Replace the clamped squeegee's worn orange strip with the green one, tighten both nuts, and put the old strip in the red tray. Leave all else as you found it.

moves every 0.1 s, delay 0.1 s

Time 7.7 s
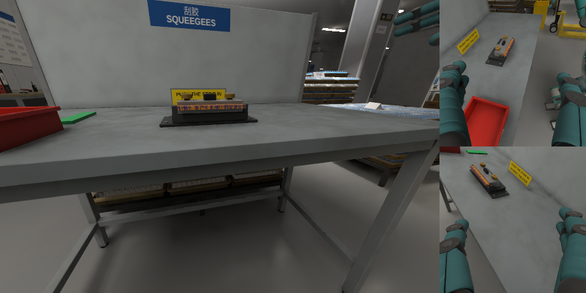C522 R590480334424539552539464585126t500425646i512574647m488574647e623514255 L423462291576543548548511413126t500575645i512426647m488426647e378497219 E465521

hold
R500498500 L500498500
R500493500e500495502 L500492499e499491498
R501486500e499490503 L501485499e500483496
R501481499501500500500e499484503 L501479499501500501500e501476495
R500476499e501481503 L500475500e501473496
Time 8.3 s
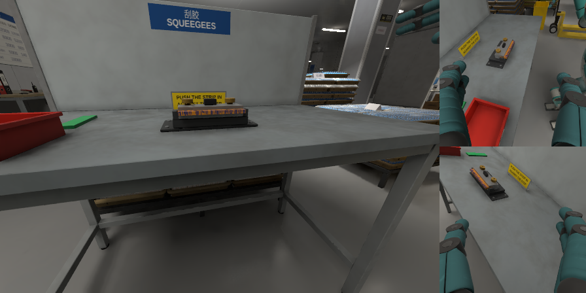C522 R590480333424539552539464585126t500425646i512574647m488574647e623516256 L423461291576543548548512413126t500575645i512426647m488426647e378497218 E465521

R500473500e503478504 L500471500e501470498
R500473500500500501500e503478504 L500472499e501471497
R500477500e501481503 L501476499e502474496
R500479499e500482502 L500479500501500500500e503476496
R500478499501500500500e501482502 L500478500e504476495
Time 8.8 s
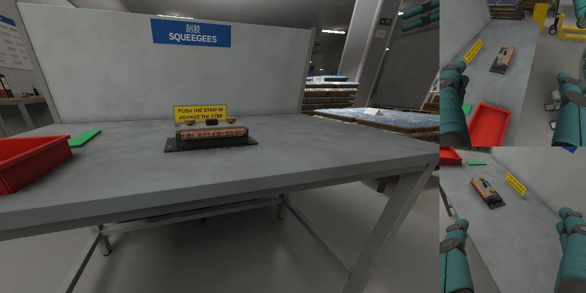C522 R591479332423537552540464584126t500425646i512574647m488574647e625517256 L425459289576543549548513413126t500575645i512426647m488426647e380495215 E465521

R500480500e500483502 L500480499e504476495
R501481500e500483502 L501481499e505476494
R501479500e501481501 L501479500500500501500e506474494
R500479499e502481501 L500478500e507472493
R500480499500500500500e502482501 L500480499e508473492
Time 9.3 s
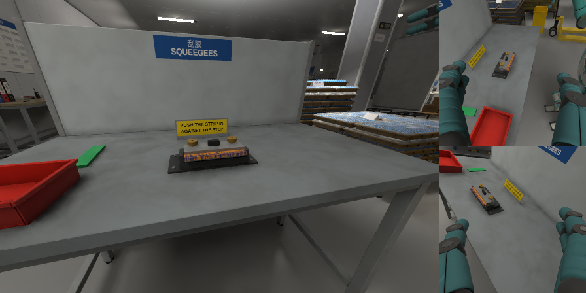C522 R592481330423537553540463584126t500425646i512574647m488574647e627522256 L426461287576543549548514413126t500575645i512426647m488426647e384495211 E465521

R500481500e502482501 L500483500e509475491
R500484501e503483501 L499486501499500499500e511476491
R499490501499500499500e503486500 L498492502e512479490
R499496502498500499500e503490499 L498501503498500499500e508488493
R499501502498500499500 L498506503
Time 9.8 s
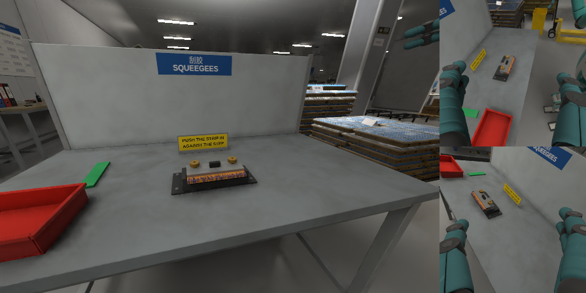C522 R593488329423538552539463584126t500425646i512574647m488574647e629528255 L426469287576543548548513413126t500575645i512426647m488426647e390497205 E465521

hold
hold
hold
hold
B501500497
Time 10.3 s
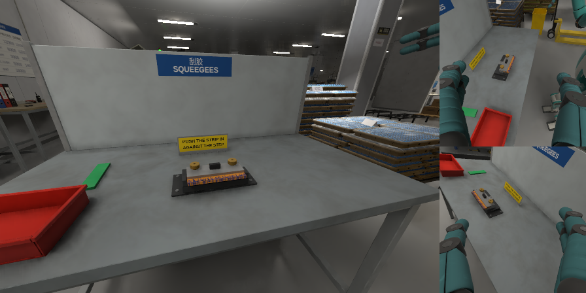C522 R592490330424539551539465585126t500425646i512574647m488574647e629527255 L426471287576543548548511413126t500575645i512426647m488426647e390497205 E465521

B503498489
B505496477
B508494464
B510492453
B512491444
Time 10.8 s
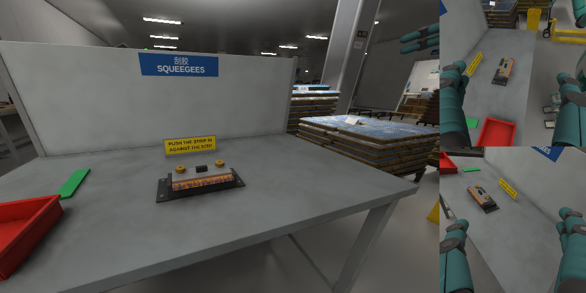C522 R592489330424539552539464585126t500425646i512574647m488574647e628527257 L426471287576543548548511413126t500575645i512426647m488426647e390497202 E466521

B514489437
B516488430
B516487426
B516487424
B516487424
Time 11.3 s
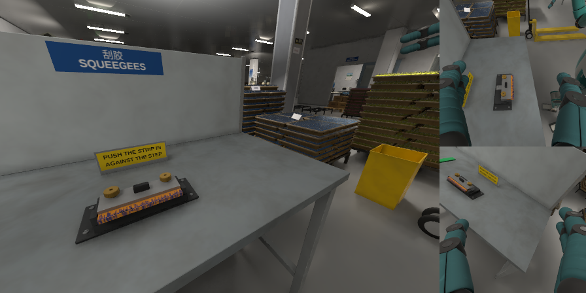C522 R592489330424539551539464585126t500425646i512574647m488574647e628527257 L426471287576543548548511413126t500575645i512426647m488426647e390496200 E466521

B516488426
B516488430
B514489436
B512490443
B510492453
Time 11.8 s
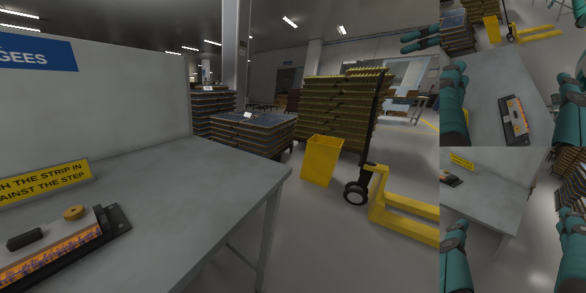C522 R592489330424539551539464585126t500425646i512574647m488574647e628527257 L426471287576543548548511413126t500575645i512426647m488426647e390496201 E465521

B508494464
B506496475
B503498487
hold
hold
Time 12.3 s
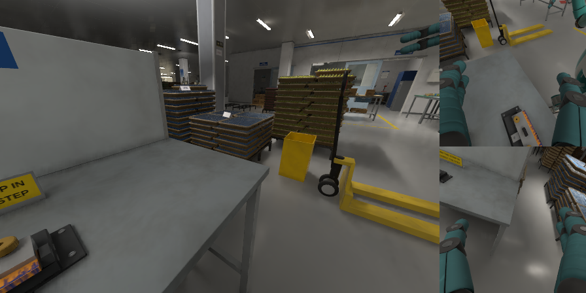C522 R592489330424539551539464585126t500425646i512574647m488574647e629527255 L426471287576543548548511413126t500575645i512426647m488426647e390496204 E465521

hold
hold
hold
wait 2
L500500500 E502500
E517501
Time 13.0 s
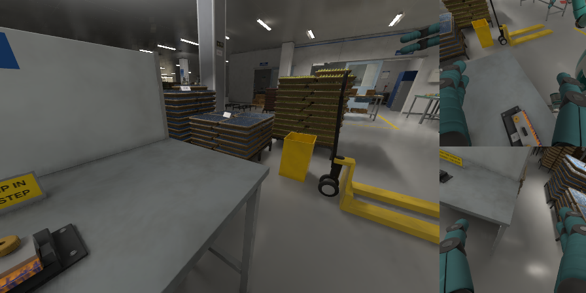C522 R592489330424539551539464585126t500425646i512574647m488574647e629527255 L426471287576543548548511413126t500575645i512426647m488426647e390496205 E465521

E543503
E576506
E607509
E632511
E647512
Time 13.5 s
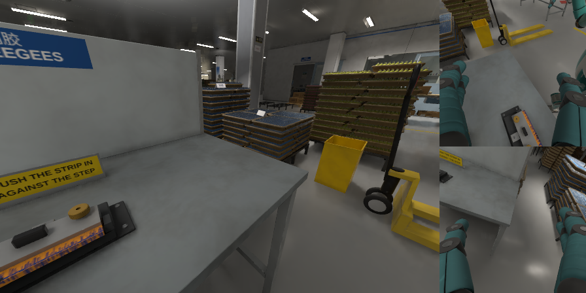C523 R616489302440539570560464571126t500425646i512574647m488574647e632526220 L444470305586543526523511403126t500575645i512426647m488426647e388496235 E481523

E653512
E648511
E632510
E607508
E575506
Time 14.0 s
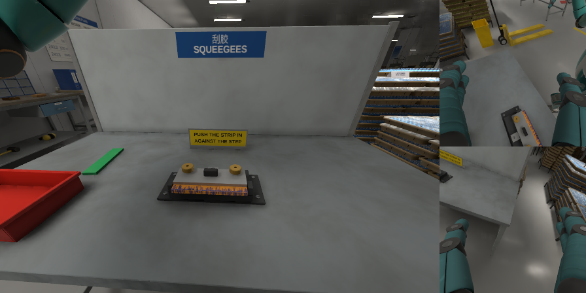C527 R634487197508539592593464507126t500425646i512574647m488574647e587525129 L516469323579543456447511416126t500575645i512426647m488426647e427495314 E526526

hold
hold
hold
hold
hold
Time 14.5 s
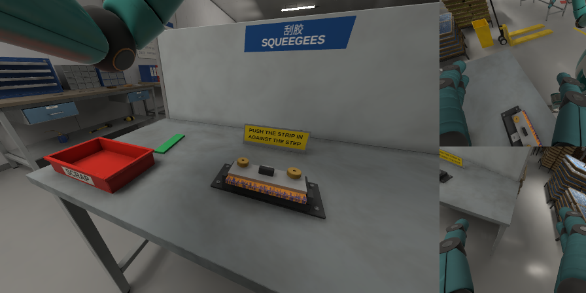C528 R622487164531539587592464483126t500425646i512574647m488574647e558525110 L540468316565543438427511432126t500575645i512426647m488426647e451494330 E541527

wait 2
L500502500495500500500t500493500i500507500m500507500
L500505500488501500500t500488500i500512500m500512500
L500509501478501499500t500488500i500512500m500512500
L500513503468501498500t500490500i500511500m500511500
L501517505459500498500t500493500i500511500m500511500
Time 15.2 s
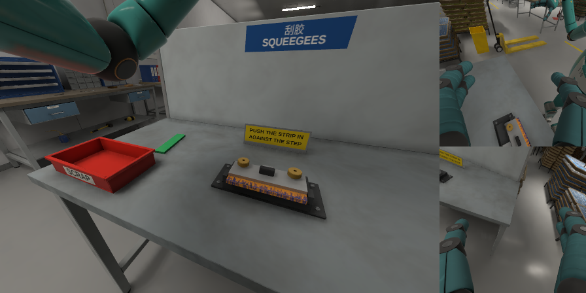C528 R622487164532539587592464483126t500425646i512574647m488574647e558525110 L540470316564531430427499432111t500565646i512437647m488437647e451500328 E541527

L501518506454498499500t500495500i500511500m500511500
L502519505452496500500t500495500i500511500m500511500
L503518504452495502500t500494500i500511500m500511500
L504517503452495504500t500493500i500511500m500511500
L505516502452494506500t500492500i500511500m500511500
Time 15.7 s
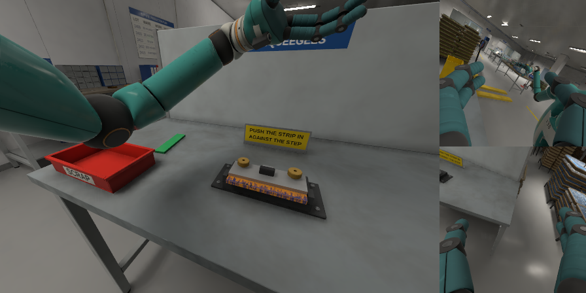C528 R622487164532539587592464483126t500425646i512574647m488574647e558525110 L541478318568469434429448452086t500555646i512452647m488452647e449528313 E541527

L506516502453494508500t500491500i500512500m500512500
L506515502453494510500t500491500i500512500m500512500
L507517503454494511500t500491500i500505500m500505500
L508519504455493513500t500491500i500505500m500505500
L511522505460492515500t500489500i500504500m500504500
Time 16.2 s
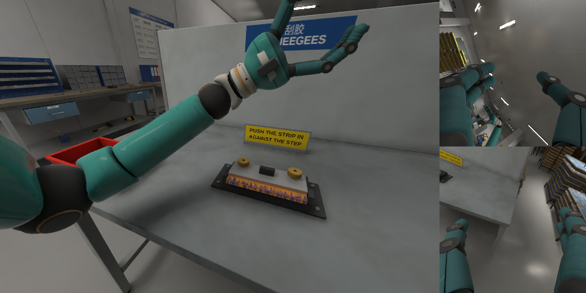C528 R622487164532539587592464483126t500425646i512574647m488574647e558525110 L545486321581443485443418509058t500543646i512468647m488468647e439547290 E541527

L512523504466492516500t500496500i500502500m500502500
L513522504472491519500t500495499i500507499m500507499e471460551
L514521505479491524500t500495500i500501500m500501500e482442565
L515522507485491529500t500493499i500505499m500505499e499433564
L513523507489492534500t500497500i500498500m500498500e513426559
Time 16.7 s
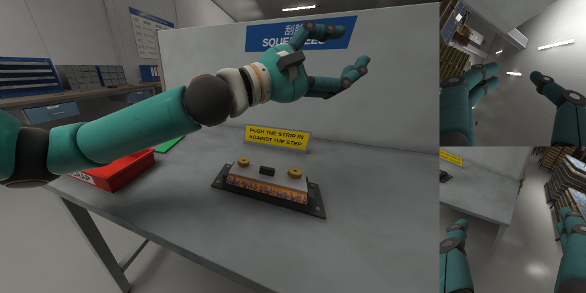C528 R622487164532539587592464483126t500425646i512574647m488574647e558525110 L552498324594476526466421551043t500533646i512473647m488473647e425533307 E541527

L509525506491493540500t500499500e524421552
L505526505493495544500i500498500m500498500e533423540
L501525501494498545500e539432526
L499526498493501545500e545445515
L498530497492505547500e551458507
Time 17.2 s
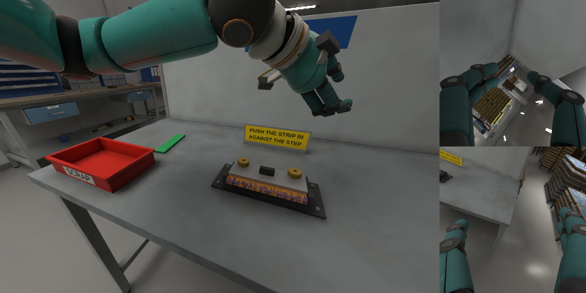C528 R622487164532539587592464483126t500425646i512574647m488574647e558525110 L556514327581547536518424562041t500530646i512472646m488472646e438494330 E541527

L498533497491508547500
L499533498489511543500
L498534499488512537500
L497531499488511529500
L496525499489509521500
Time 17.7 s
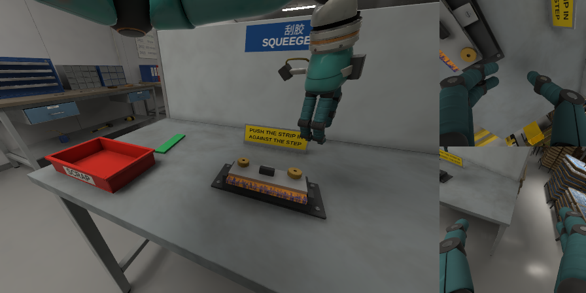C528 R622487164532539587592464483126t500425646i512574647m488574647e558525110 L553533326523596515573473563041t500530646i512472646m488472646e466480330 E541527

L497516499492507513500
L498510499495504508500
hold
hold
L500500500
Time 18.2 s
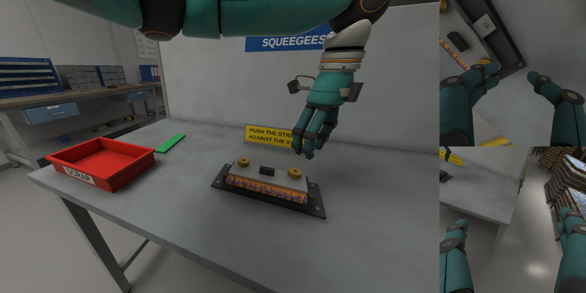C528 R622487164532539587592464483126t500425646i512574647m488574647e558525110 L551541325500600500583500556041t500530646i512472646m488472646e477482325 E541527

hold
hold
L499501499
L494502496499500500500
L488504491
L481507486
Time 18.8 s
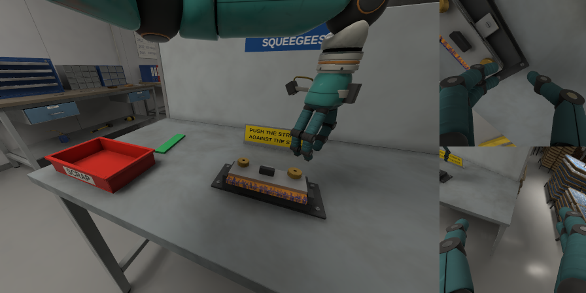C528 R622487164532539587592464483126t500425646i512574647m488574647e558525110 L549542324500600500583500556041t500530646i512472646m488472646e475483326 E541527

L478510483t500497500i500503500m500503500
L482514486t500491498i500506499m500506499
L489517492t500497500i500502500m500502500
L495515496t500489497i500508498m500508498
L499511499t500502501i500499501m500499501
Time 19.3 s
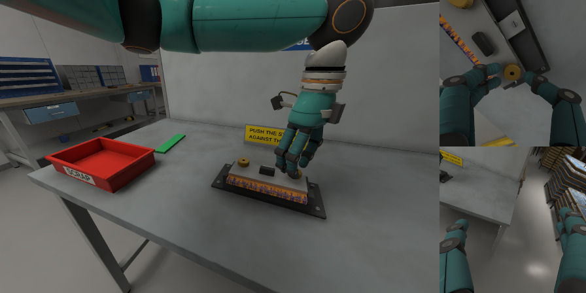C528 R622487164532539587592464483126t500425646i512574647m488574647e558525110 L541549317500600500583500556032t500525645i512475646m488475646e467487328 E541527

L501506500
Lt500506501
hold
Lt500496500i500505500m500505500
L500500500t500491500i500508500m500508500
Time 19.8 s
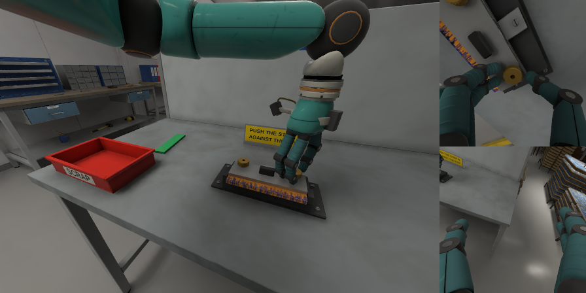C528 R622487164532539587592464483126t500425646i512574647m488574647e558525110 L541551317500600500583500556035t500527645i512475647m488475647e467488328 E541527

Lt500491498i500507498m500507498
Lt500498500i500503500m500503500
Lt500498499i500502499m500502499
Lt500484494i500512496m500512496
Lt500472486i500522491m500521491
Lt500466481i500526488m500525488
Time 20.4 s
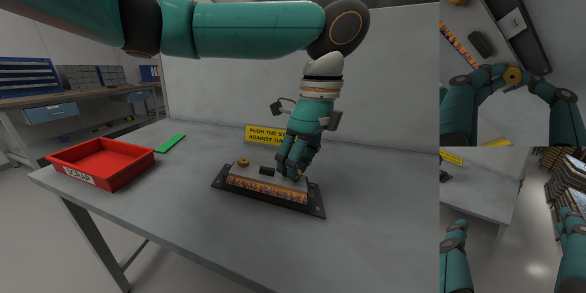C528 R622487164532539587592464483126t500425646i512574647m488574647e558525110 L541551317500600500583500556019t500520645i512483646m488484646e467488328 E541527

Lm500523490
hold
Lt500469483
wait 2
L499499500500487500500
L499499500500473500500
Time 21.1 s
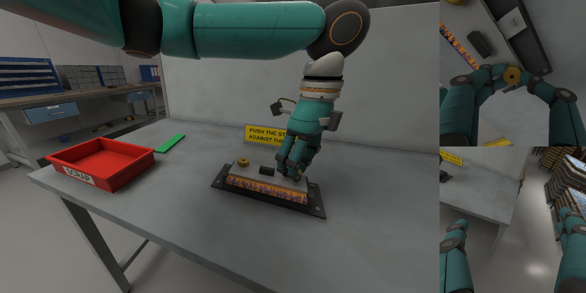C528 R622487164532539587592464483126t500425646i512574647m488574647e558525110 L541551317500600500582500558017t500518644i512484646m488485645e467488328 E541527

L499499500500461500500
L499499500500453500500
L499499499500450501500
L499499499500449501500e500502500
L499499499500449501500
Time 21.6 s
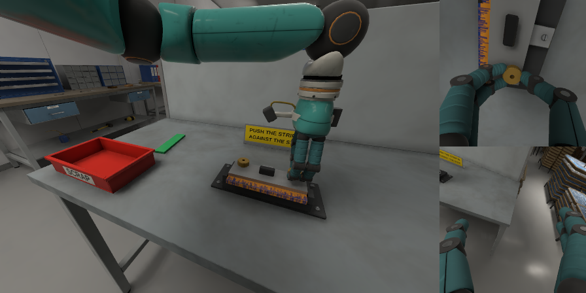C528 R622487164532539587592464483126t500425646i512574647m488574647e558525110 L541551317500600499516501599017t500518644i512484646m488485645e467491327 E541527

L499499499500450500500
L499499498500449500500
L499499498500449501500
L500499498500450501500
L500499498500450501500
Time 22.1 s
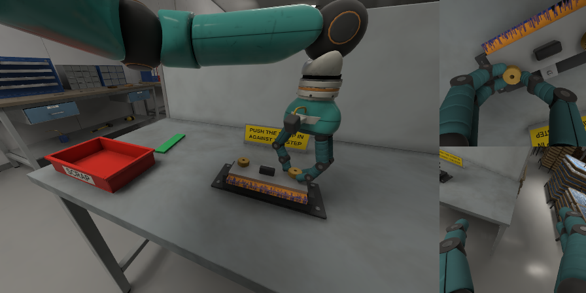C528 R622487164532539587592464483126t500425646i512574647m488574647e558524110 L541551317500600500429500571017t500518644i512484646m488485645e466493327 E541527

L500499498500449500500
L500499498500449500500e500504498
L501499498500449501500
L501499498500451501500t500475488i500519492m500517493
L501499498500457500500t500491497i500507498m500506498
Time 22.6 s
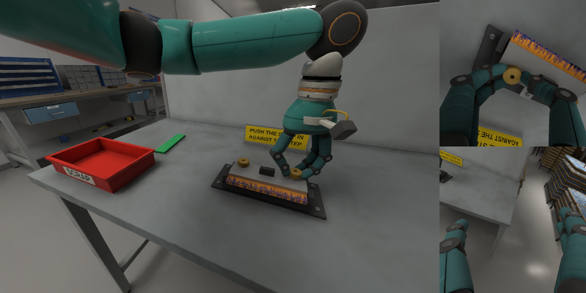C528 R622487164532539587592464483126t500425646i512574647m488574647e558525110 L541551317500600500401500485017t500518644i512484646m488485645e467497326 E541527

L501499498500466500500t500501500i500499500m500499500
L501499499500481500500t500502500i500498500m500498500
L501500499500493500500t500503500i500497500m500497500
Lt500503500i500496500m500497500
Lt500505500i500493500m500492500
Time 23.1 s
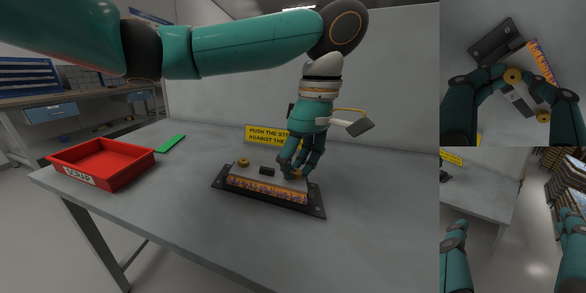C528 R622487164532539587592464483126t500425646i512574647m488574647e558525110 L541551317500600500415500447024t500522645i512481646m488482646e467499325 E541527

Lt500505500m500491500
L500499500500501500500t500503501m500494501
L500495500500509500500
L500490501500520500500i500499501
L497487502500534500500
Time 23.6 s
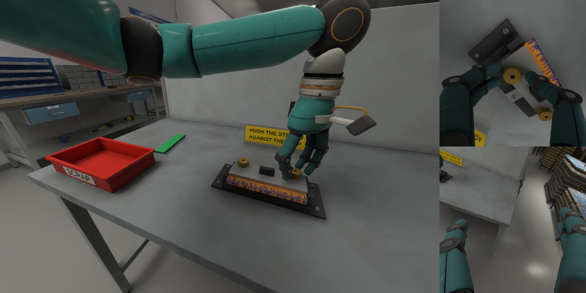C528 R622487164532539587592464483126t500425646i512574647m488574647e558525110 L541549317500600500411500455036t500527646i512475646m488474647e467499325 E541527

L492487503500545499500
L488489505499551499500
L485492507500552500500
L482496508500552500500e482488508
L480498508500552500500
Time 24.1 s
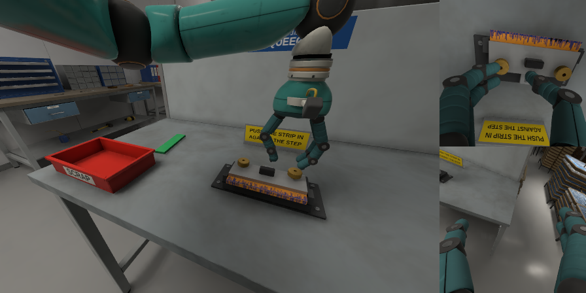C528 R622487164532539587592464483126t500425646i512574647m488574647e558525110 L535544319500600500408500540036t500527646i512474647m488474647e462493328 E541527

L478499509500553499500
L477500510500553499500
L477501509499552500500
L478500509500552500500
L481501508500552500500
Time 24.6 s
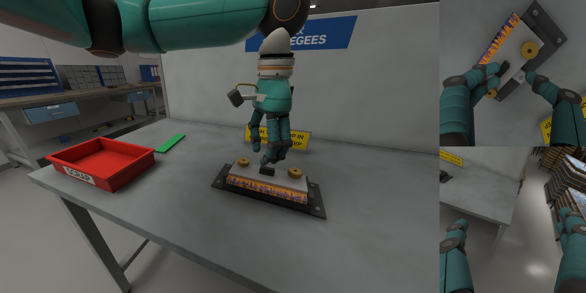C528 R622487164532539587592464483126t500425646i512574647m488574647e558525110 L523544324500600499482501598036t500527646i512474647m488474647e450488332 E541527

L484502507500553500500
L488504505500553500500
L491505504500552499500
L494509502500544499500
L496512501500534500500
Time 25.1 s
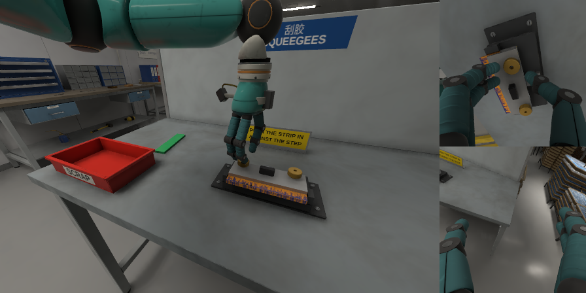C528 R622487164532539587592464483126t500425646i512574647m488574647e558525110 L516546327501600499571500570036t500527646i512474647m488474647e441486332 E541527

L498513501500520500500
L500510501500508500500t500497500i500503500m500503500
L500506500t500488500i500512500m500511500
L500503500t500493498i500505499m500505499
Lt500498500i500502500m500502500
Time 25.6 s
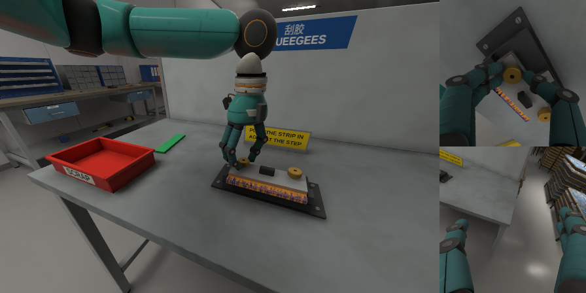C528 R622487164532539587592464483126t500425646i512574647m488574647e558525110 L515551328500600499587500550025t500521646i512479647m488479647e440488332 E541527

Lt500500499i500505500m500505500
Li500505500m500504500
Lt500499500m500505500
Lt500492498i500506498m500505498
Lt500478491i500515493m500515494
Lt500467482i500524488m500524488
Lt500467481i500526487m500525488
Lt500467481m500526487
Lt500468482i500526488m500526488
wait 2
L499499500500487500500e500497500
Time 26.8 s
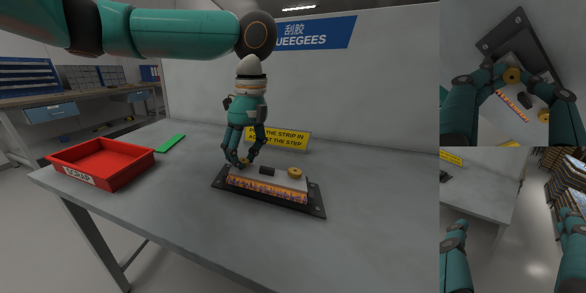C528 R622487164532539587592464483126t500425646i512574647m488574647e558525110 L515551328500600499587500550017t500518644i512484646m488484646e440488332 E541527

L499499500500472500500
L500499500500461500500
L500499500500453500500
L500499500500450501500
L500499499500450501500
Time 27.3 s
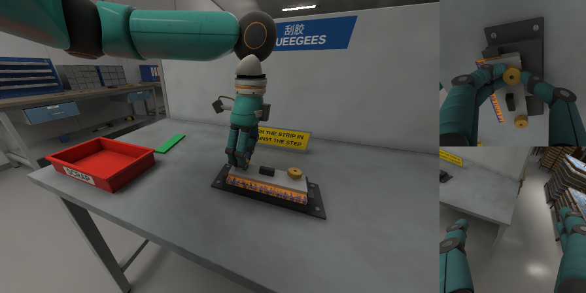C528 R622487164532539587592464483126t500425646i512574647m488574647e558525110 L515551328500600499548500588017t500518644i512484646m488484646e440489332 E541527

L500499499500450500500
L500499499500450500500
L500499499500450501500
L500499499500450501500e501501500
L501499499500450501500
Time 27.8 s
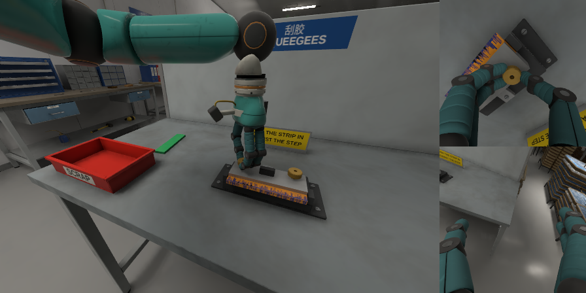C528 R622487164532539587592464483126t500425646i512574647m488574647e558525110 L515551328500600499457501590017t500518644i512484646m488484646e440492331 E541527

L501499499500450500500
L501499499501450500500
L501499499500450501500
L501499499500450501500
L501499499500451500500t500475487i500520491m500519492
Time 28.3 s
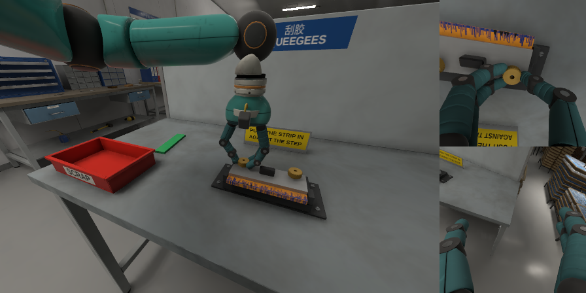C528 R622487164532539587592464483126t500425646i512574647m488574647e558525110 L515551328500600499402500519017t500518644i512484646m488484646e440494330 E541527

L501499500500458500500t500491497i500507498m500507498
L501499500500467500500t500501500i500499500m500499500
L501499500500481501500t500502500i500498500m500498500
Lt500502500i500496500m500497500
Lt500503500i500496500m500496500
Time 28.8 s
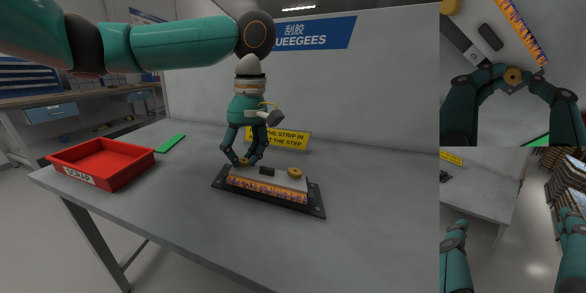C528 R622487164532539587592464483126t500425646i512574647m488574647e558525110 L515551328500600499412500453021t500521645i512483647m488483646e440497330 E541527

Lt500505500i500492500m500493500
Lt500506500
Lt500503500
Rt500494497i500506497m500506497
Rt500485491i500516492m500516492 Lt500499500m500499500
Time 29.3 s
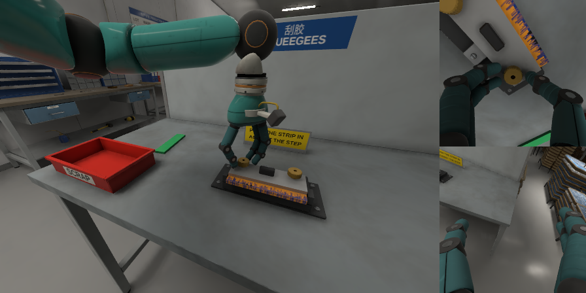C528 R622487164532539587592464483126t500425646i512574647m488574647e558525110 L515551328500600499412499453035t500527645i512475646m488476646e440497330 E541527

Rt500478484i500524486m500524486
Rt500478483i500523484m500523484
Rt500485487
Ri500508493m500508493
hold
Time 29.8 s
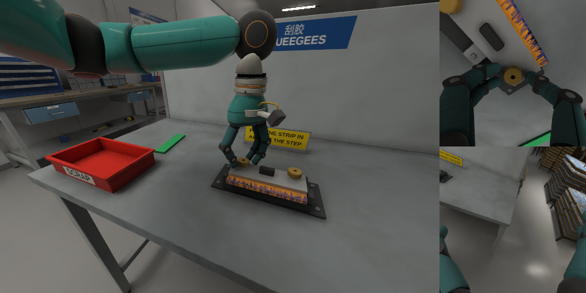C528 R622487164532539587592464483126t500401628i512599631m488599631e558525110 L515551328500600499412499453035t500527645i512474646m488475646e440497330 E541527

hold
R498502506499499502500 L500496500t500505500i500495500m500494500
R495504514498497504500 L498492502500502500500t500514500i500486500m500486500
R491508527497494507500 L492487508500508499500t500522500i500478500m500478500
R486512538496492510500 L485484514500516499500t500526500i500474500m500474500
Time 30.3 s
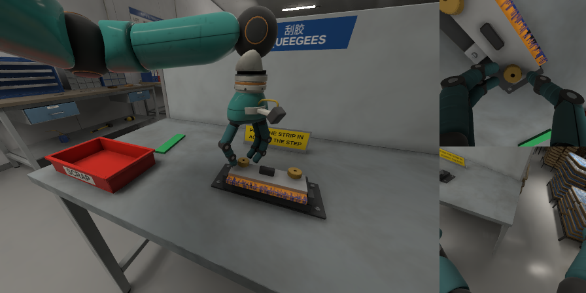C528 R620488167529541587593467485126t500398626i512602629m488602629e559524110 L515549328500600499411499454044t500531645i512470647m488470646e440496330 E541527

R481515547494490514500 L476486523500526500500t500527500i500472500m500472500
R478517553492488517500 L468491529500534500500t500528500i500473500m500474500
R477517556491488519500 L463497533500538500500t500518500i500483500m500479499
R477517556490489519500 L461501535500540499500i500488499
R477516556489490519500 L461503535500541499500t500504500m500495500
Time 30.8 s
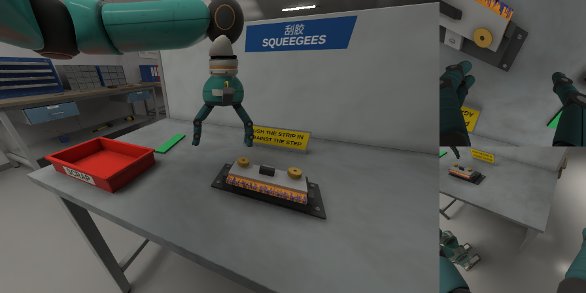C528 R610497193499556583600493506126t500398625i512602629m488602629e569518112 L501543341500600499400500503122t500571646i512431647m488431647e426488330 E541527

R475515556489490518500 L461505535500542500500
R474515555489492516500 L461505535500542500500e477486494
R472514555488493514500 L461505535501542500500
R470513554488495512500 L461505535501542500500
R468513553488497510500 L461505535500542500500
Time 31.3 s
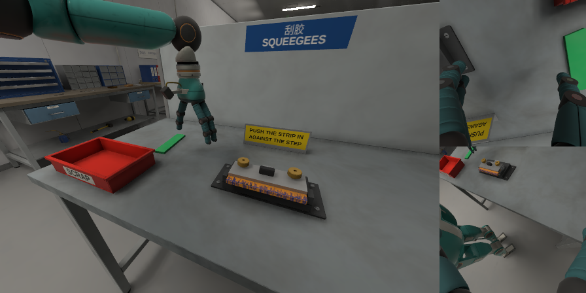C528 R595506223467567566594527520126t500398625i512602629m488602629e591504124 L479546360500600499431501572126t500575646i512426646m488426647e412481327 E541527

R465512552488499508500e533488552 L462505534500541499500
R463512551487502505500e529496562 L463506533500540500500
R461513551485505501500e524499571 L467509529500535500500
R460513550484507498500e518498579 L472512524501529500500
R459514548484510494500e510498584 L479517518501522500500
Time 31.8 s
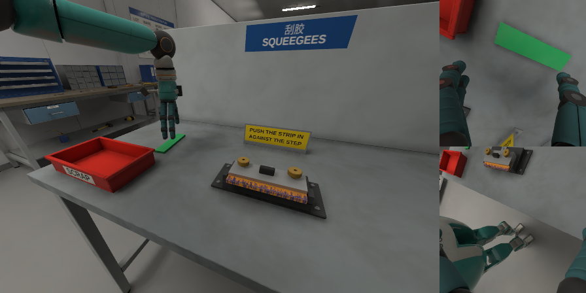C528 R575514250459578548590543509126t500398625i512602629m488602629e608498154 L459549378500600499497501600126t500575646i512426646m488426647e407480325 E541527

R458518546485512491500 L486520512500515500500
R458519545488513489500 L492514508500509500500
R458522543491513488500 L495510504501505500500
R457526540495512487500 L498505502501503500500
R457529538499511488500
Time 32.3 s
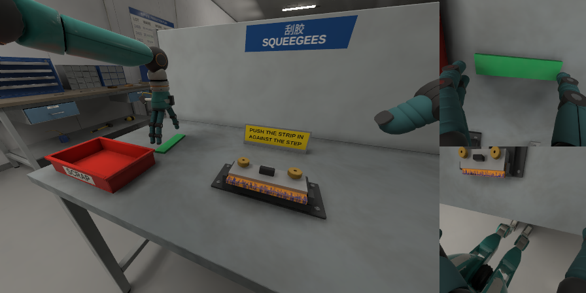C528 R553524275482593533594526479126t500398625i512602629m488602629e606496200 L452557384500600499523501597126t500575646i512426646m488426647e408484325 E541527

R458532536503511489500
R459534534505510490500e459516546
R462533532507508491500e459518536
R466531529509507492500
R472525523509506494500
